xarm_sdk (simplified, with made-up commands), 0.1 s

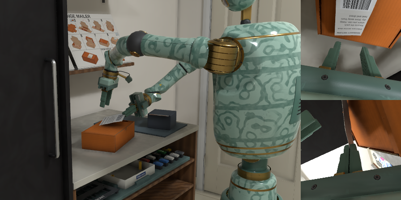R 579 57 123, 8 96 -27, -14 -26 -95, 0. L 653 113 171, 19 7 -98, -26 96 2, 40. Base. Camera -418 1421 544, 53 -83 -21, -84 -54 1
right.set_servo_cartesian([579.3, 57.2, 122.7, -106.1, 6.5, -6.9])
right.set_gripper_position(0)
left.set_servo_cartesian([652.8, 113.5, 171.1, 178.7, 11.6, -165.0])
left.set_gripper_position(311)
base.move(0.0, 0.0, 0.0)

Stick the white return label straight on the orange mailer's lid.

right.set_servo_cartesian([579.8, 57.9, 108.5, -106.1, 6.5, -7.3])
left.set_servo_cartesian([666.7, 115.5, 135.0, 178.5, 14.8, -164.8])
